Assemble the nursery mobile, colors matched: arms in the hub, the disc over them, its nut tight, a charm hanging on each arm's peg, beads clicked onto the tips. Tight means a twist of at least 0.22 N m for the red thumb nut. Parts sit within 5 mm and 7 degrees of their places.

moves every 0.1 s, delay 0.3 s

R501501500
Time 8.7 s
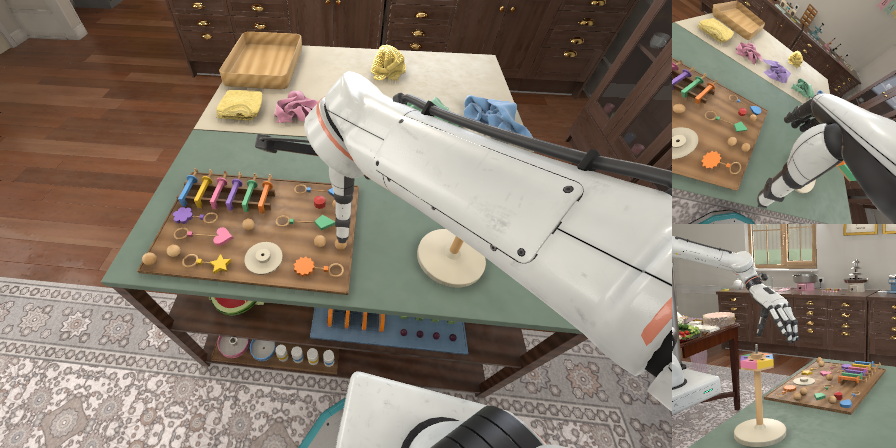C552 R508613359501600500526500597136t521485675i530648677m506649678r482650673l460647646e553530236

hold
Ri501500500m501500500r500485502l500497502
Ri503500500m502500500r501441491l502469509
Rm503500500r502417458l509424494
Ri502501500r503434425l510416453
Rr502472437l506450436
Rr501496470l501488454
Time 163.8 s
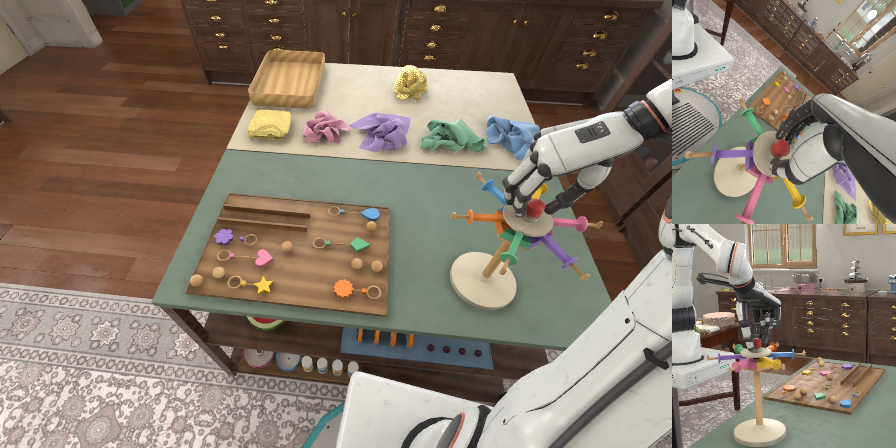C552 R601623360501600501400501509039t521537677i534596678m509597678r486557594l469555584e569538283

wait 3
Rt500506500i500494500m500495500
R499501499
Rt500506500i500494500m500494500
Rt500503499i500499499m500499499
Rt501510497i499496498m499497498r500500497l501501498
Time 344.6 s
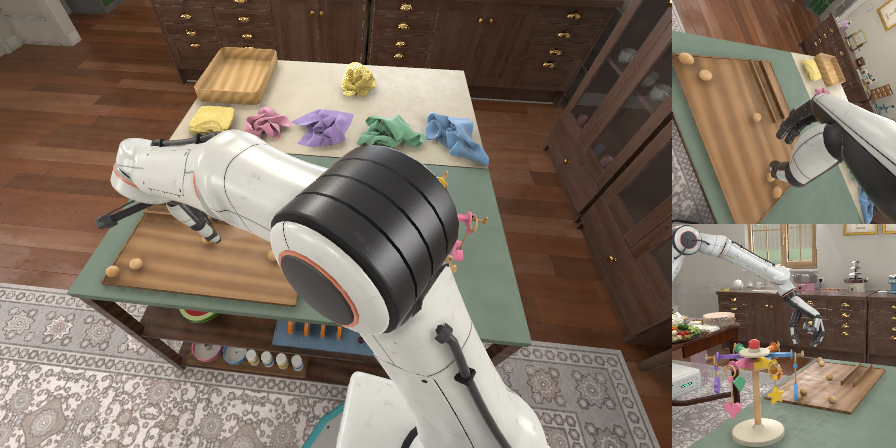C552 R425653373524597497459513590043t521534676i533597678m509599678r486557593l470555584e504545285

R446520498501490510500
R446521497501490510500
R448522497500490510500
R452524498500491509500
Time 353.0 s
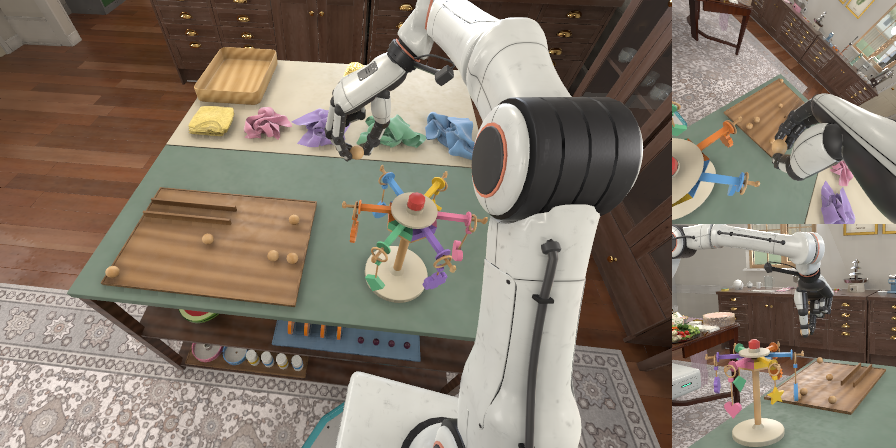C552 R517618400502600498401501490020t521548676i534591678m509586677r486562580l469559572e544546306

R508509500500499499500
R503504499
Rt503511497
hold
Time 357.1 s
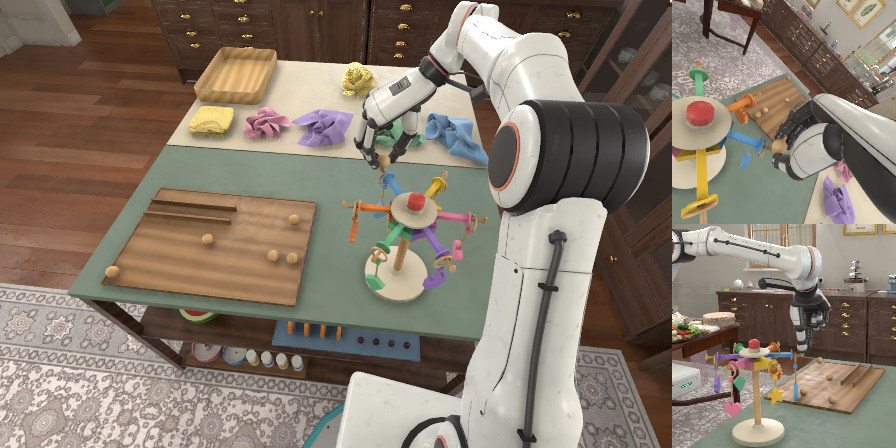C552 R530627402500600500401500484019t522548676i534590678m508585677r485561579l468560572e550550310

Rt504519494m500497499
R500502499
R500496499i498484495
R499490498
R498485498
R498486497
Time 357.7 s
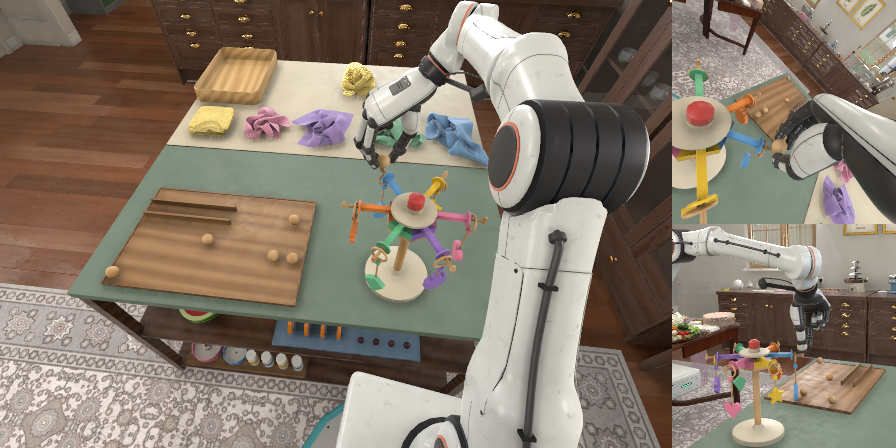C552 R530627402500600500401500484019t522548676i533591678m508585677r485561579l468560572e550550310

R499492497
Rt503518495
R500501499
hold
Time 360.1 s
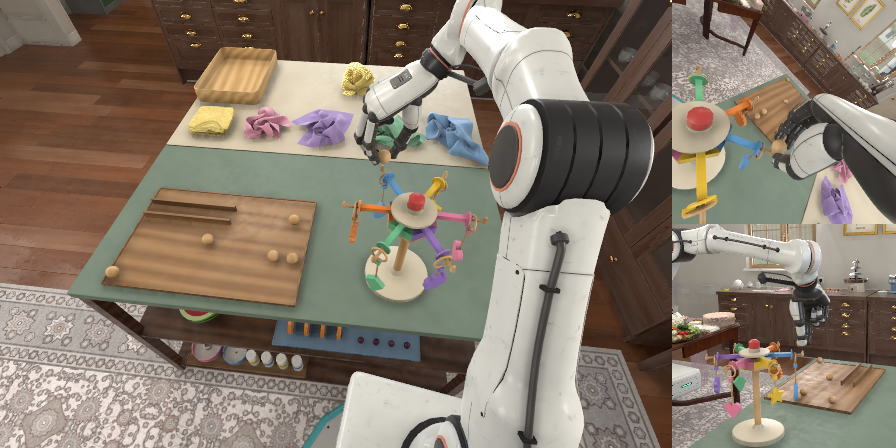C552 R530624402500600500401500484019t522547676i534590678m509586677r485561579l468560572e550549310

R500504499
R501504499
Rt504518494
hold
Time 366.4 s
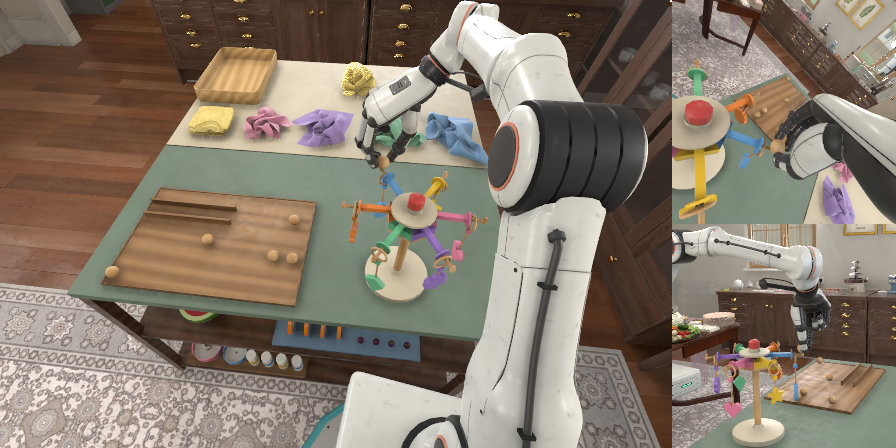C552 R530627402499600500401499484014t521550675i534592679m508579675r486557589l470557581e550550311

R500501498t502517495m501502501r500501496l500501497
R500502499t502516495i497483495r500501496l500501497
R500503499t503515495l500501497
R501505498t503514496i496484495m500502501r499502498
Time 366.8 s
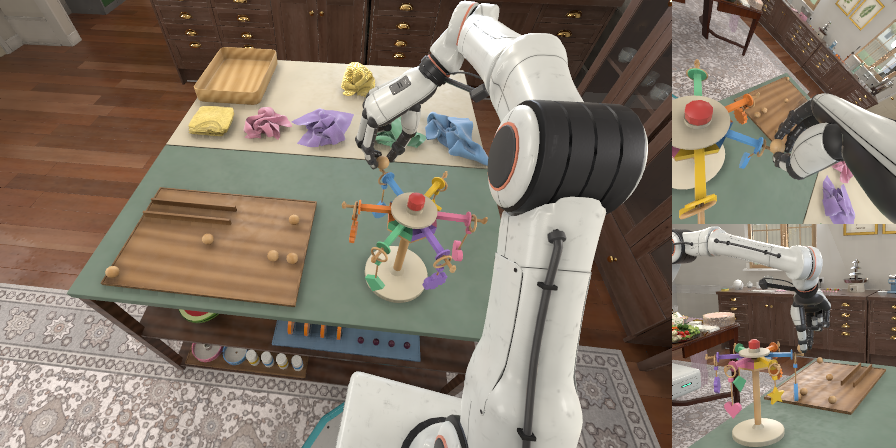C552 R530627402499600500401499484014t521550675i535592679m508578675r486558584l470558576e550550311

R501506498t503513496
R501508498t503515495i496483495r499502499
R501510499t503518494i497482494m500501501
R501511499t504521493i496480494m500500501
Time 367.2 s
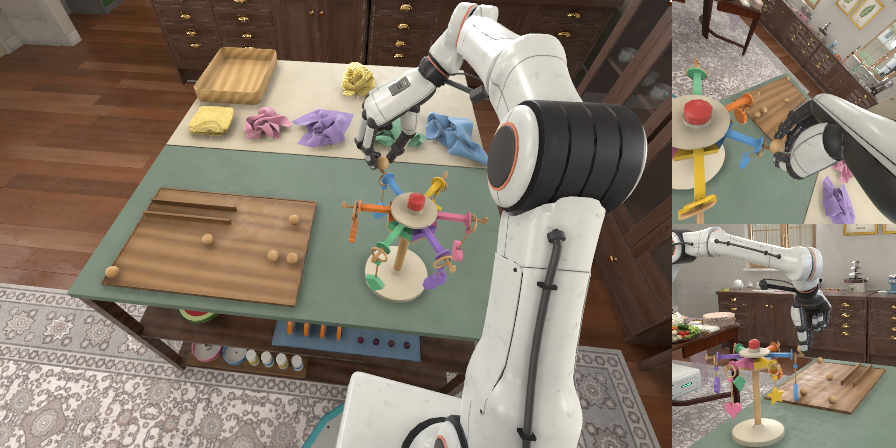C552 R529627403499600500401499484014t521550676i535592679m508579675r486559580l469559573e550550311

Rt504522492i496479493m501499500
Rt503523492i497483495m500496498
hold
hold
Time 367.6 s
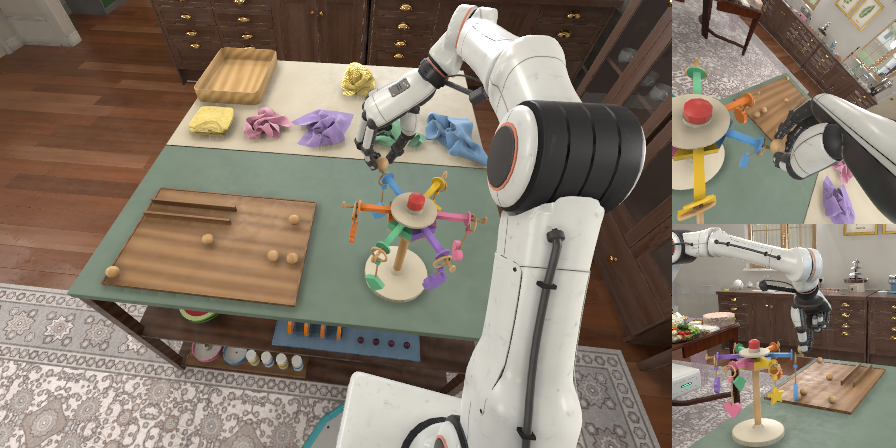C552 R529628403499600500401499484014t521550675i535592679m508578675r485561580l469559572e550550311

R501505498t502512497i498491498m500498500
R501500498t501500500i499500500m501500500
R501497498t501500500
R501494498t500501500i500499500
R501492498m500499500
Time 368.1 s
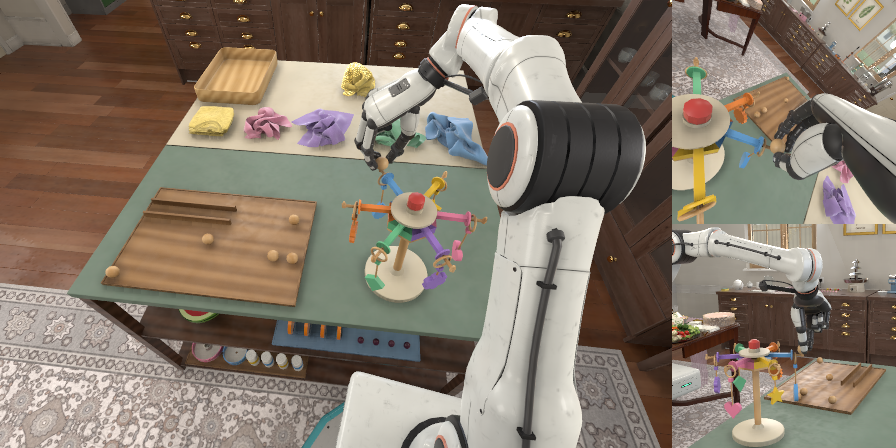C552 R529628403499600500401499484013t520550675i535592679m508578674r485561580l469559572e550550311

R501491498
R501492498t500502499
R501493498i499498499m500502500r500499501l500499501
Rt500498500i499496499m500506501r501496504l501497504
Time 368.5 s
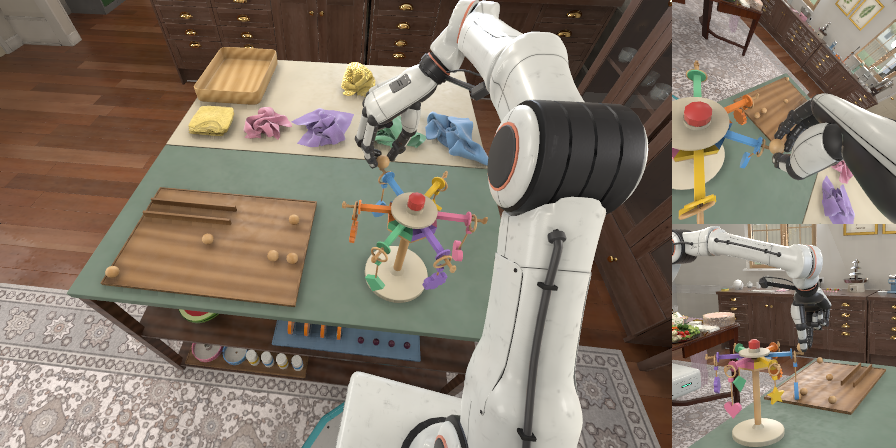C552 R529625402499600500401499484017t521548676i536594679m509578674r485561580l469559572e550550310

R500499499t500497501i499496499m500507502r500497509l501496505
Rt500497501i499497500m500505503r500500507l501498507
Rm500503502r500500504
Rt501499501r500500503l501500503
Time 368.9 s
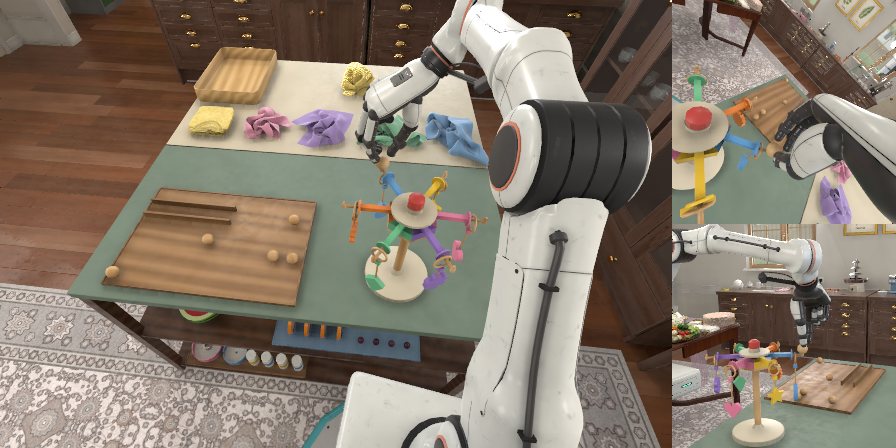C552 R530622402499600500401499484014t521550675i535591678m509579675r485560580l468559573e550549310

R501498499t501496500i500502500m500504500r500500503l501500502
R501486499t500491500i500508500m500509500r500500503l501500503
R500474500500502499500t500489500i500510500m500511500r500500503
R497476509500514494500l500500502
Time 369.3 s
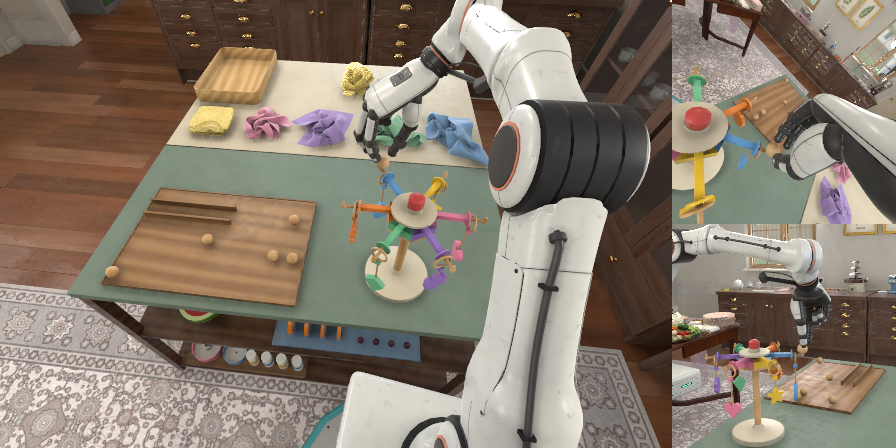C552 R529622402499600500401499484019t521547676i534587678m509586678r486558589l469555581e550550310

R494488519499526489500
R491507524499532488500t500499500
R490522525499534488500
R490531523501534489500
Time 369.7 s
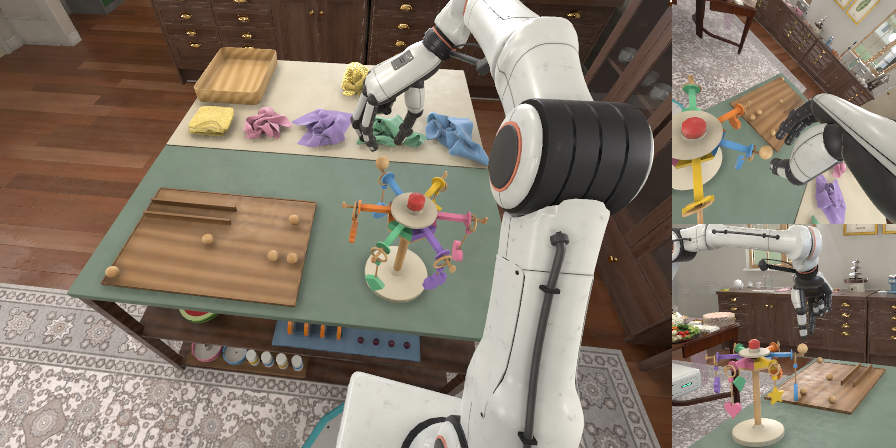C552 R529615403501600500401501488038t521537677i534596678m509596678r486558593l470555584e549548309

R490534523503534491500r500499501
R490535519504532493500
R491533516505529495500
R492527511505523496500
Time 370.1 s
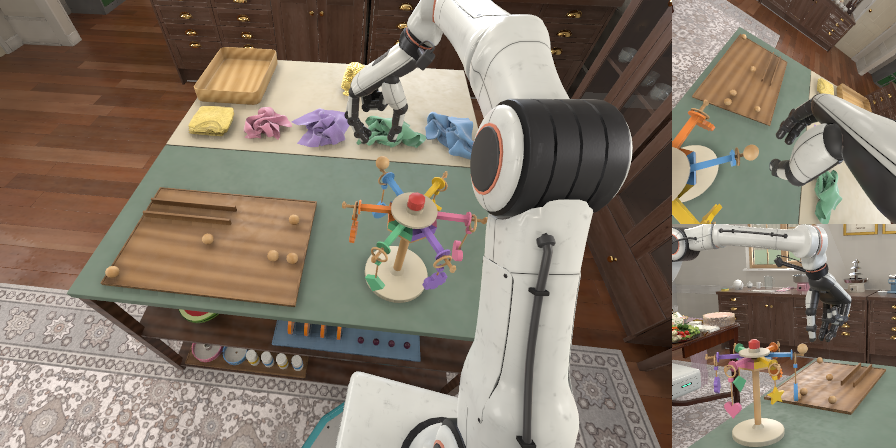C552 R526621415519598490411522541042t521535677i534598678m509598678r486558593l470555584e544548309

R494520506505517498500
R497511502505509499500
R500504500
hold
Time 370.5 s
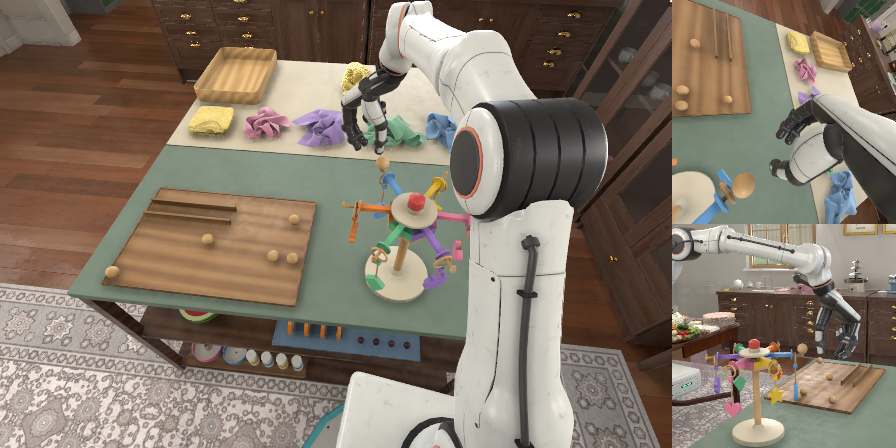C552 R522634422522596483439527575042t521535677i534598678m509598678r486557594l470555585e540548309

hold
hold
R501501498500500500500
B498501500
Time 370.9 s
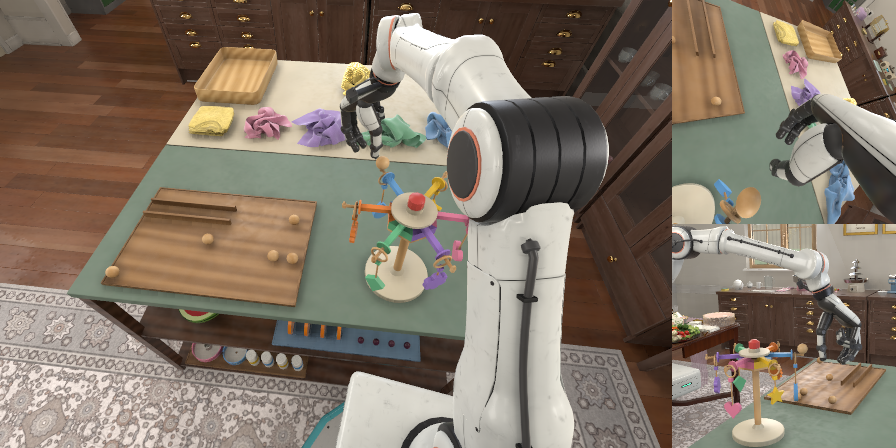C552 R521637423522597485446524580042t521535677i534598678m509598678r486557594l470555585e539547307

B491506500
R500500499 B480513500
B468521499
B459527499
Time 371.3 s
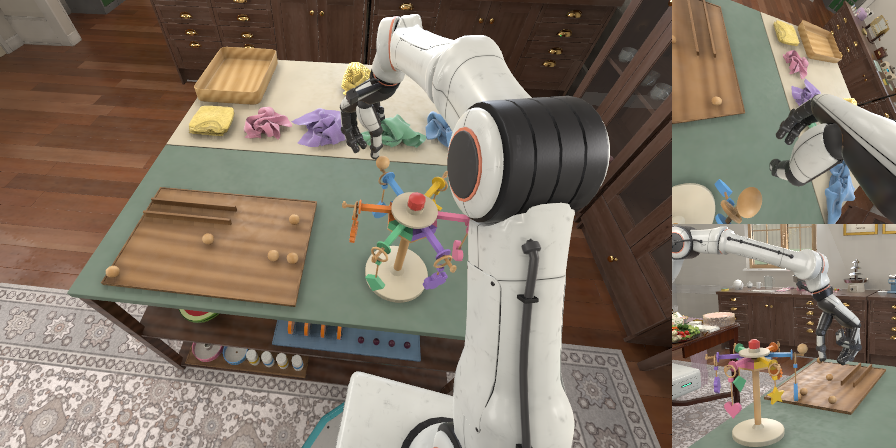C552 R521637423522597485446524580042t521535677i534598678m509598678r486557594l470555585e539547307

B453531499
B450532500
B450532500
B453530499
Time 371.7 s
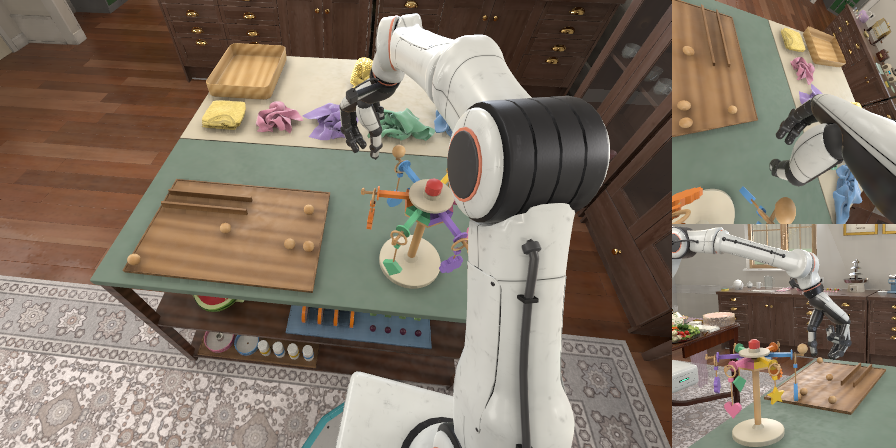C552 R521637423522597485446524580042t521535677i534598678m509598678r486557594l470555585e541547309

B459526499
B468521500
B479514500
B491506500
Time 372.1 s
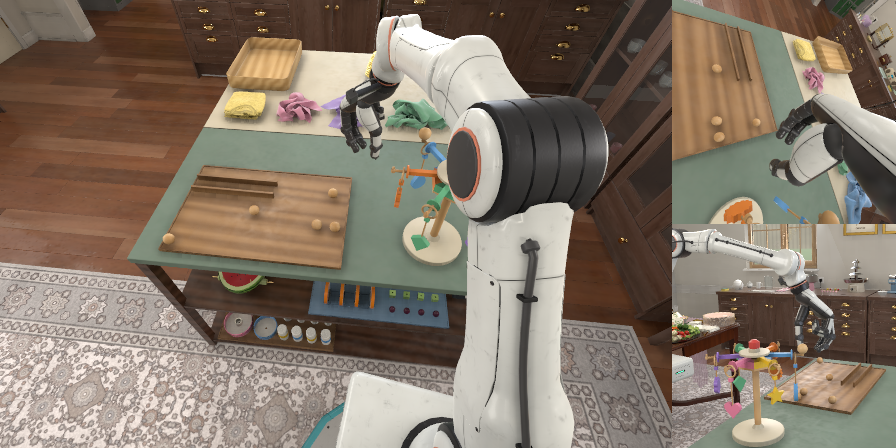C552 R521637424522596486446524580042t521535677i534598678m509598678r486557594l470555585e541547309

hold
hold
hold
hold
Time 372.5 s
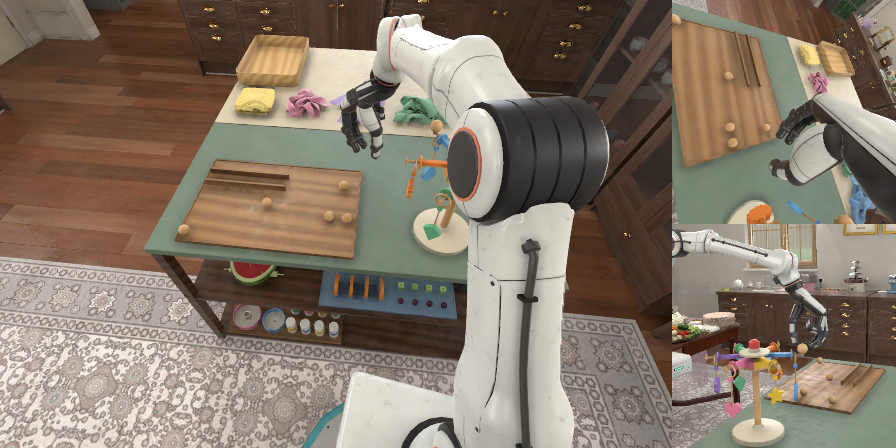C552 R522637424522596486446524580042t521535677i534598678m509598678r486557594l470555585e539547308

hold
hold
R499507501502506500500
R496516504503513500500
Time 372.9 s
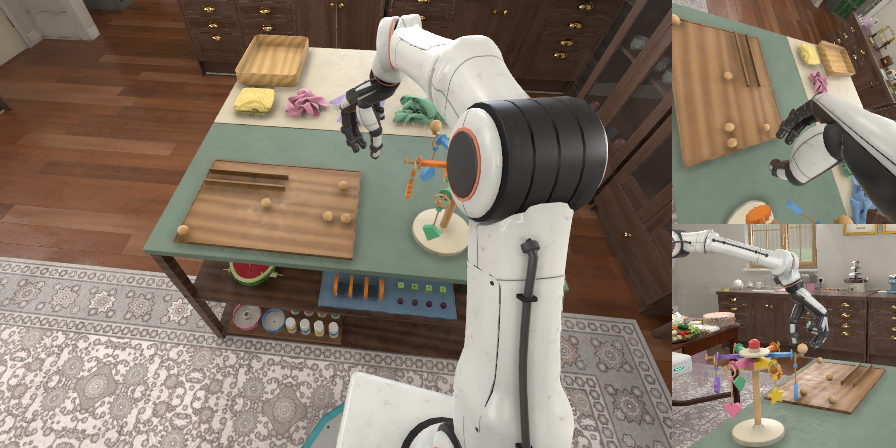C552 R521637424522596485446524580042t521535677i534598678m509598678r486557594l470555585e539547307

R493524506505519501500
R493529507506523501500
R492531507507525502500
R492531508508524503500
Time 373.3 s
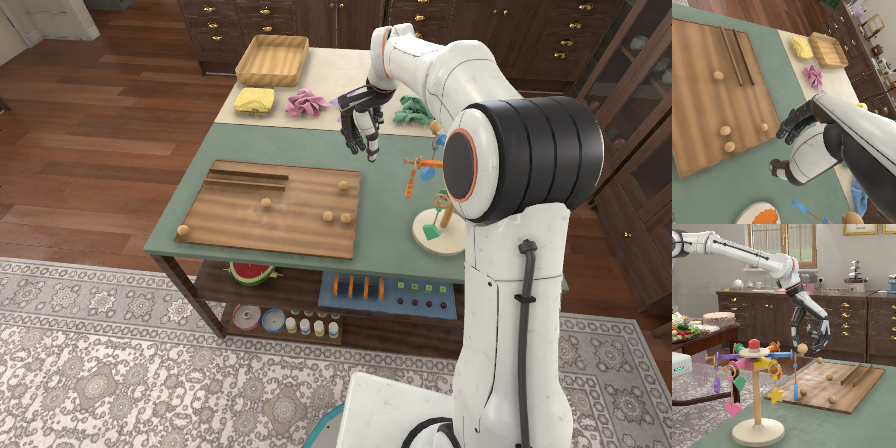C552 R520640425520597485453523586042t521535677i534598678m509598678r486557594l470555585e538547307

R492531509508522504500
R493532509508520504500
R493534510508519504500
R493535511507518504500
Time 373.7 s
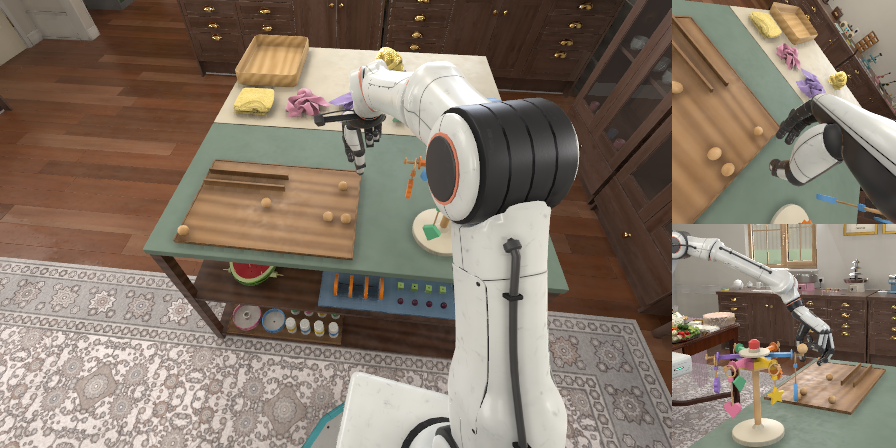C552 R517653429512599488486513598042t521535677i534598678m509598678r486557594l470555585e534548308

R494535512505515503500
R495533511504511503500
R496526508504507502500
R498518505
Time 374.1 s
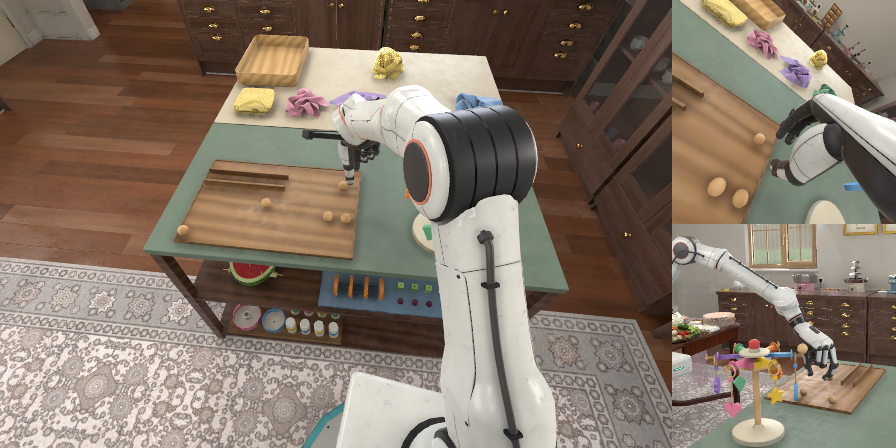C552 R512669435502600496517503598042t521535677i534598678m509598678r486557594l470555585e530553313

R499508502
R500502500
hold
hold
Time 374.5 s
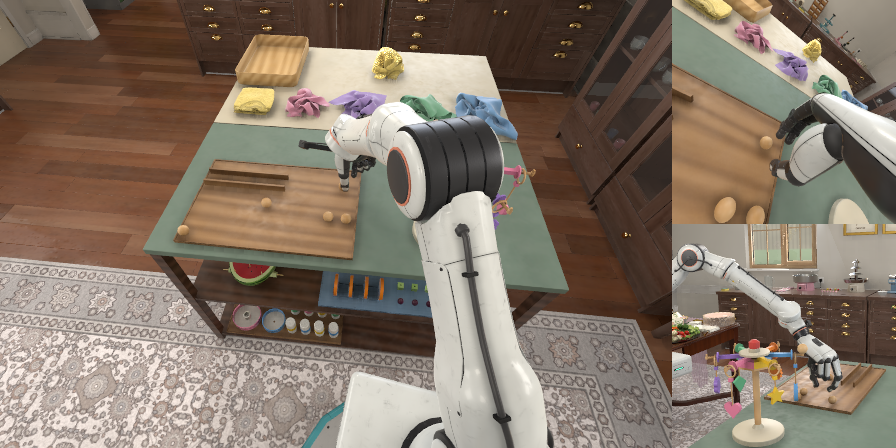C552 R511679438500600500526500597042t521535677i534598678m509598678r486557594l470555585e528560319

hold
R501501499500501500500
hold
hold
hold
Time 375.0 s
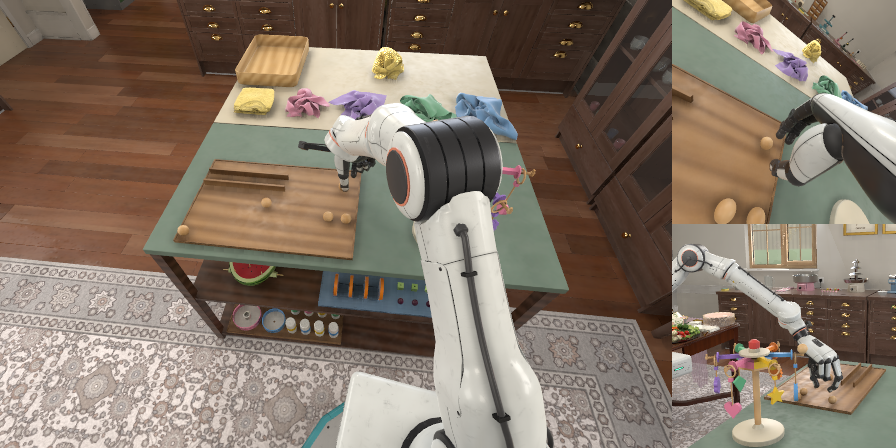C552 R511679438500600500526500597042t521535677i534598678m509598678r486557594l470555585e528560319

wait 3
R497509508
R494518516
R493524516
R495523512
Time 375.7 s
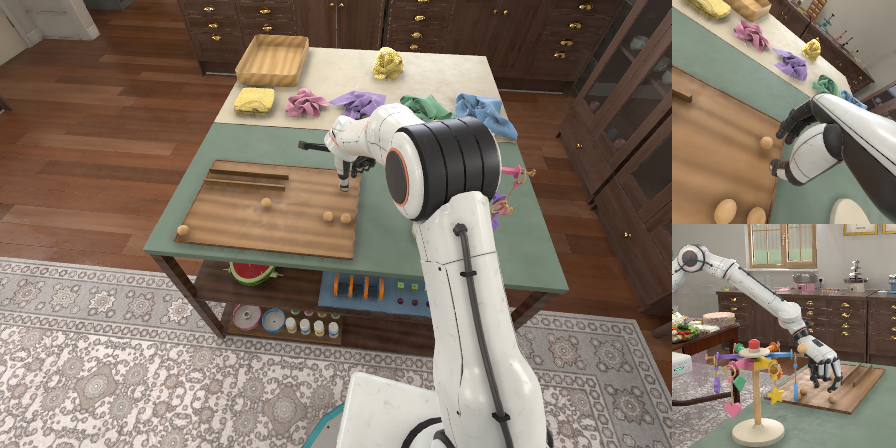C552 R511680439500600500526500596042t521535677i534598678m509598678r486557594l470555585e527561319

R498521506
R500517502
R501509500
hold
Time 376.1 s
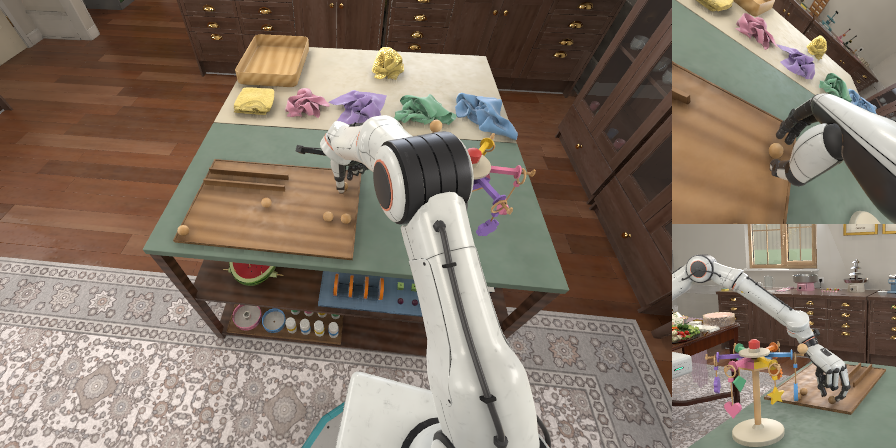C552 R508690445500600499526501596042t521535677i534598678m509598678r486557594l470555585e525570326

hold
Rt500503500i500497500m500498500
Rt500508500i500491500m500492500
Rt500504500i500496500m500497500
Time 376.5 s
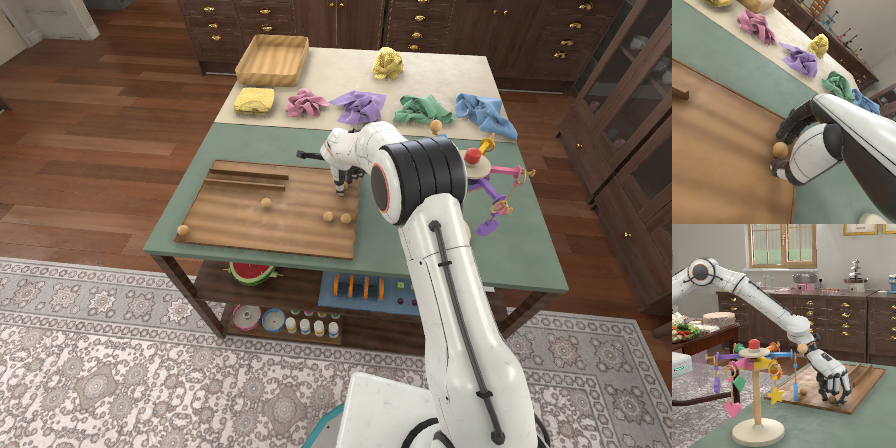C552 R508693446500600500526500596042t521535677i534598678m509598678r486557594l470555585e525573328

Rt501509498i499496499m500496499r500501498l501500499
Rt501517496i499492498m500493498r500500496l501501496
Rt502522494i499489497m500490497r500500496
Rt502517495i499489497r500500496l501501496
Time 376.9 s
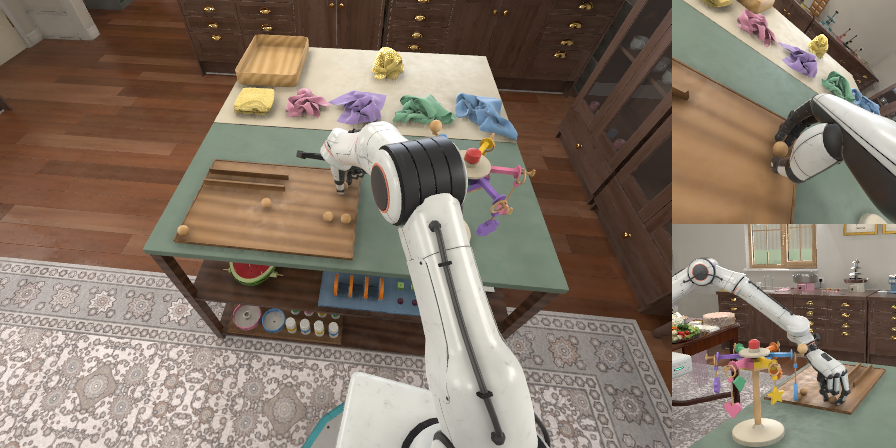C552 R508693446500600500526500596031t521540677i534591678m509593678r486557594l470555585e525573327

Rt502518495i498488497m500491497r500500496l501501497
Rt501515496i498490498m500493498r500500496l501501497
Rt501511497i499492498m500495498r500501496l500501497
Rr500501496l500500497
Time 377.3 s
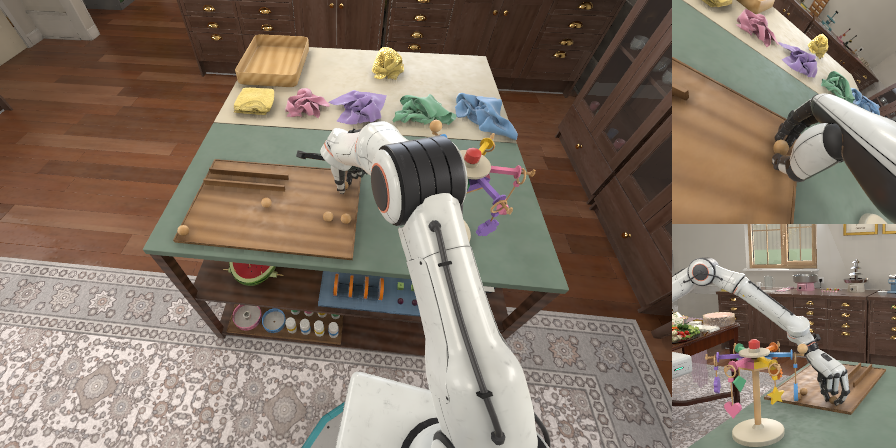C552 R508693446500600500526500596022t522546675i534590678m509590677r486557589l470557580e525573327

Rr500501496l500501497
R500498499t502512497r499501496l500501497
R500494499
R501484499r499502498l500501498
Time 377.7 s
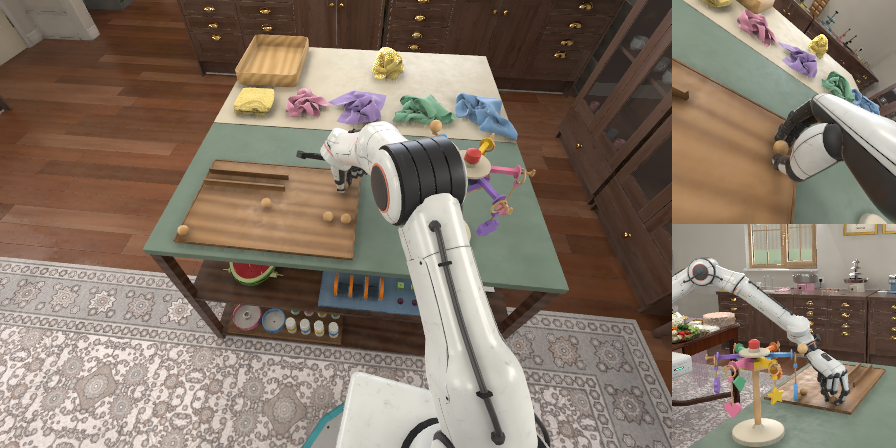C552 R508693446500600500526500596023t521545676i534589678m509589677r486558584l470558576e525573327

R502474498
R505462497500501500500t502514496r500502499
R509455495500503500500t502515495i498492497m499494498r500502499
R517452491500506501500t502517495i498491497m499493498
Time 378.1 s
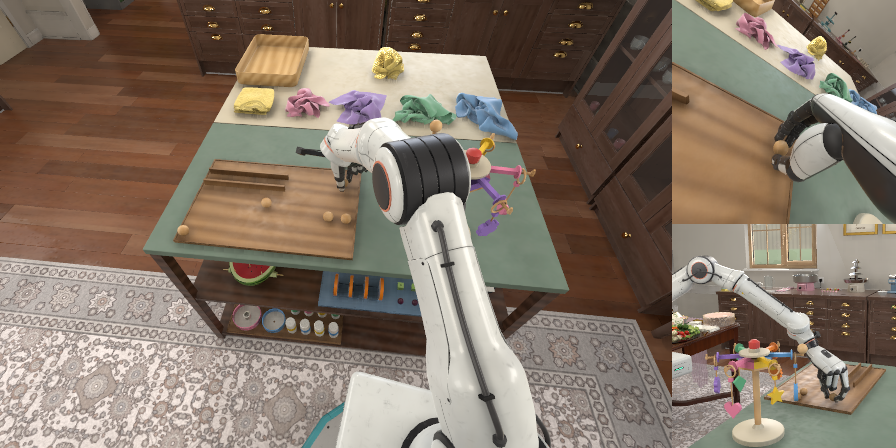C552 R508688446500600500526500596023t522545676i534589678m509589677r486559580l469559573e525571326

R525454487499508501500t503519494i498489496m499492497
R530455485499510501500i498489497
R532456483500511501500t503519494i498488497m500492497
R533457481500512501500
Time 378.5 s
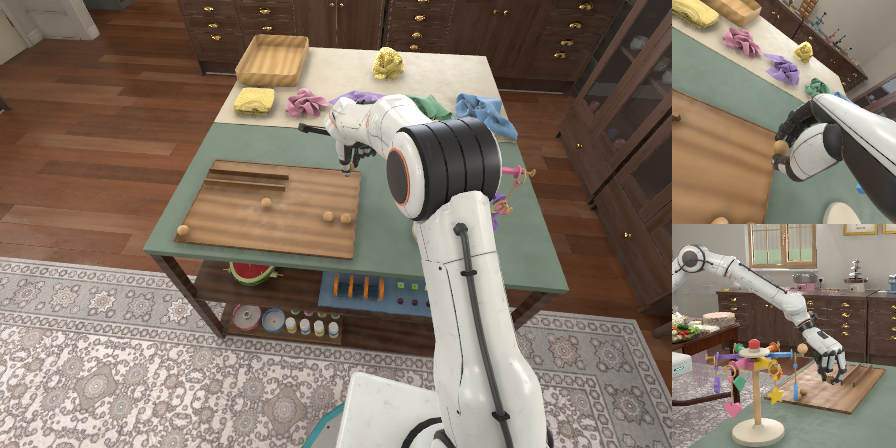C552 R513669443499600501533499595022t522546676i533589678m508589677r486561579l469559572e528561320

R533458480500512500500
R533459479500511500500
R531459477500511500500
R530459474500511500500
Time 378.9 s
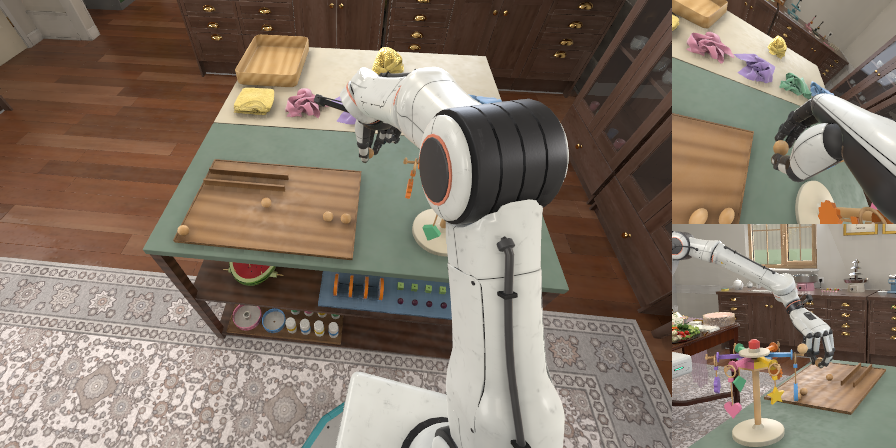C552 R527650436498600503548499588022t522546676i533589678m509589677r486561579l469559572e533549309

R530460471500511500500
R530463468500510500500
R530466466499510500500
R530471463499510500500
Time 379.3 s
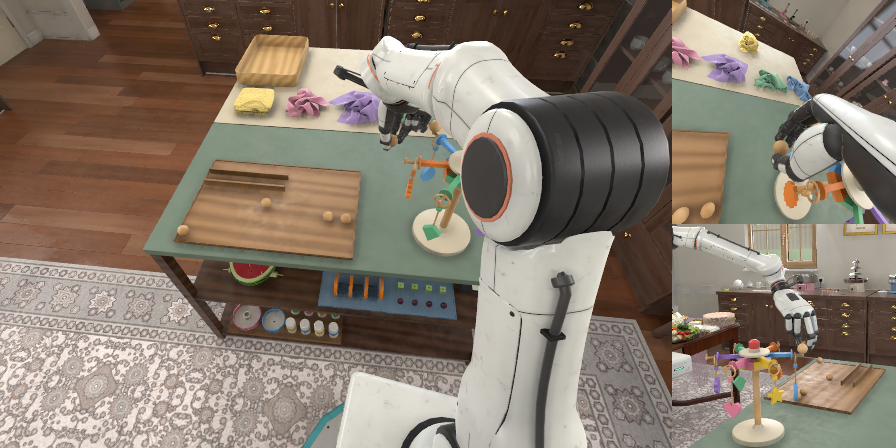C552 R538634428497600505560497580022t522546676i533589678m509589677r486561579l469559572e537540297

R531475461499509499500
R533480459498509499500
R535484458498510499500
R536490458497510499500
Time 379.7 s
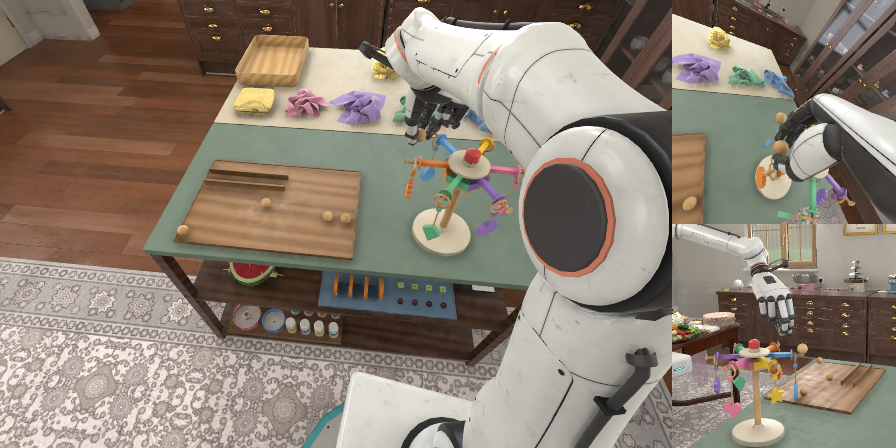C552 R552617412497600507573497569022t522546676i533589678m509589677r486561579l469559572e541533281

R537494457497510499500
R539499458497510500500
R540503459497510500500t501519494
R540508461496510499500
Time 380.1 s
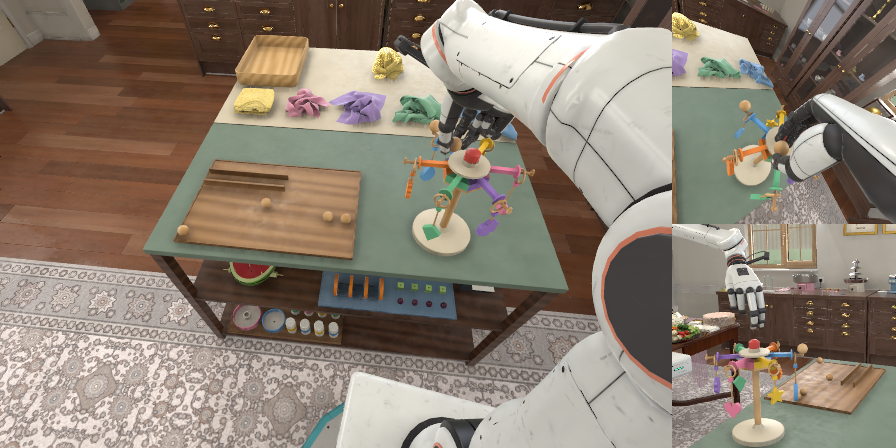C552 R566611394499600506582497558021t523546676i533588678m509589677r486561579l469559572e543529266

R539512463496510499500
R535519468497509499500
R528523475497507499500
R518522484498505499500
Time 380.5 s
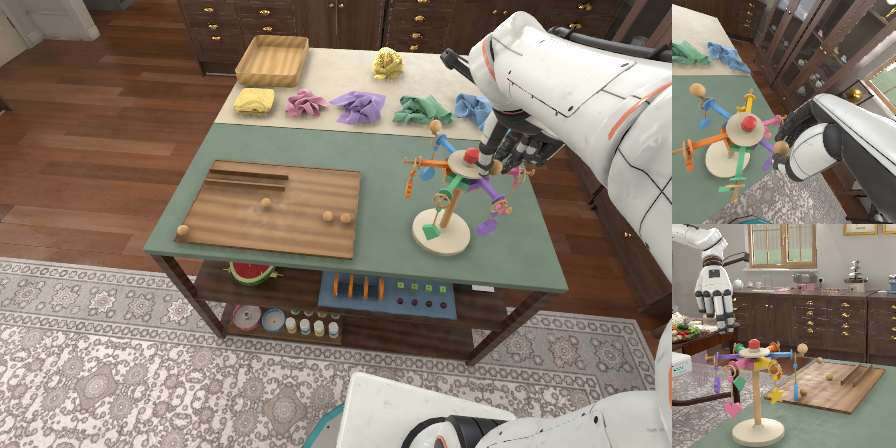C552 R583612376499600503589499545021t523546676i533588678m509589677r486561579l469559572e544528255

R510517492499503499500
R504511497
hold
R500501499
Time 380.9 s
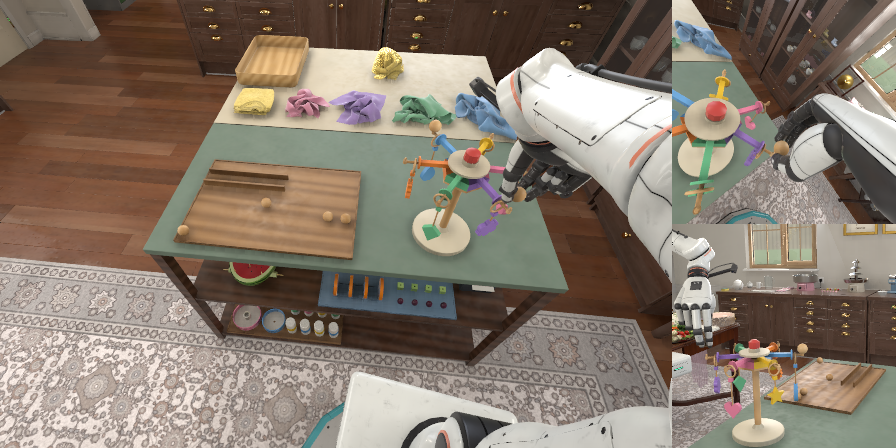C552 R593620367499600501593501537021t523546676i533588678m509589677r486561579l469559572e543528252

hold
Rt501523493i498488496m500490497
Rt502533488i498483494m500486494
Rt502534487i498482493m499485493
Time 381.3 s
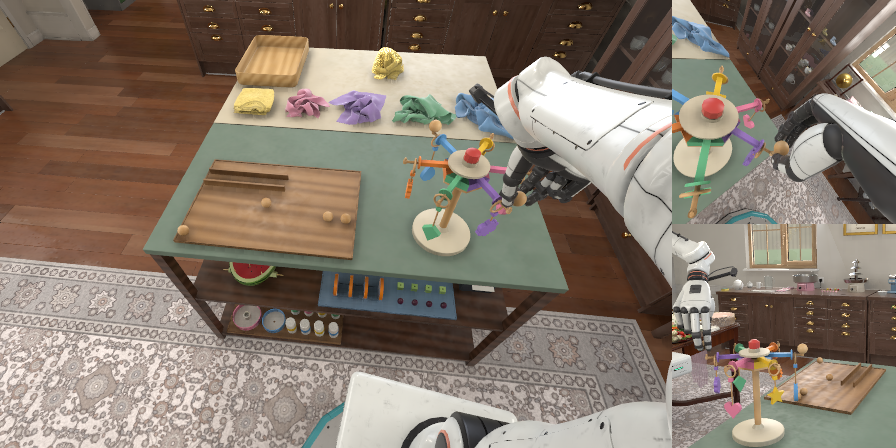C552 R593622366499600500593500537021t523546676i533588678m509589677r486561579l469559572e543528252

Rm499483493
Rt503532488i497483494m499484494
hold
hold
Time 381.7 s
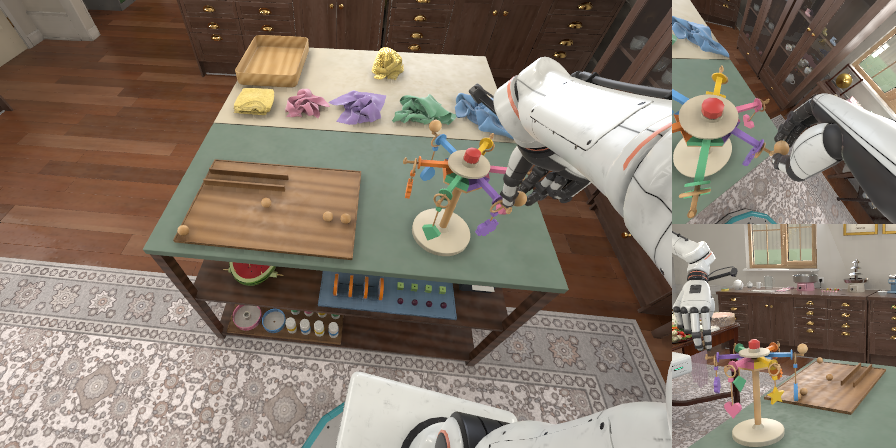C552 R593622366500600500593500537020t521547676i534587677m509589677r486561579l469559572e543528252

Rt504530489i497485495m500485494
Rt504529489i497486495m500486494
Rt504529490
Rt504528490
hold
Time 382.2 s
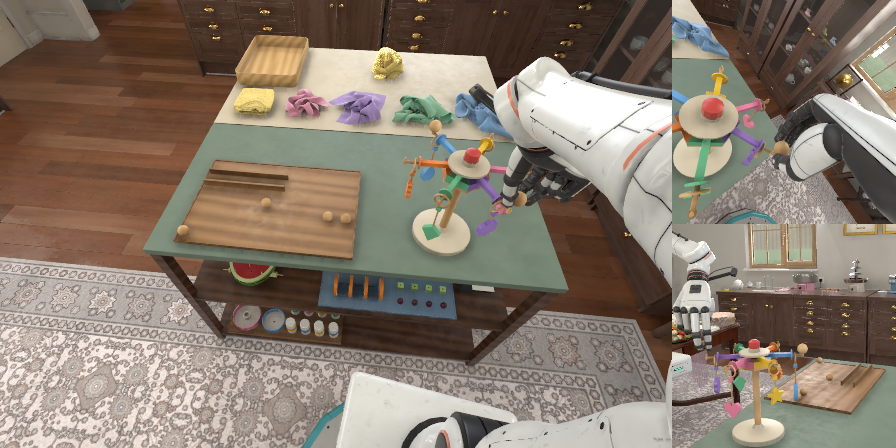C552 R593622366500600500593500536020t521546676i534587677m509589677r486561579l469559572e543528252

hold
R498505501
R497510502
R499510501
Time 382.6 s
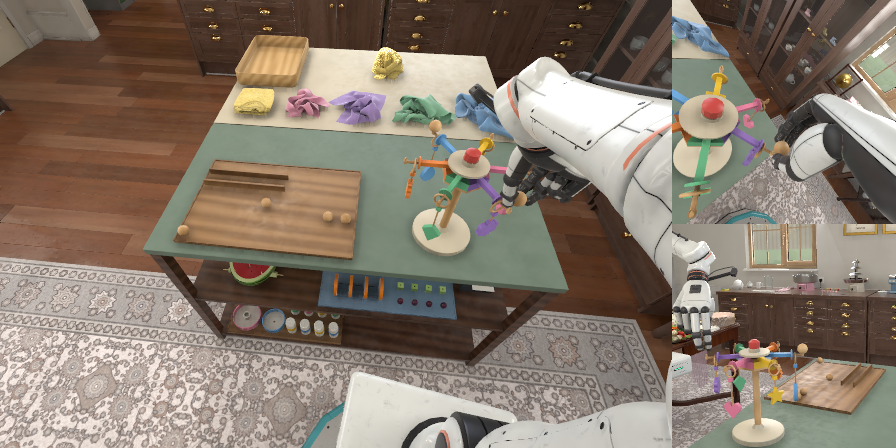C552 R593622366500600500593500536021t521546676i534587677m509589677r486561579l469559572e543528252

R502507499
R503505498
R502505498
R501504499
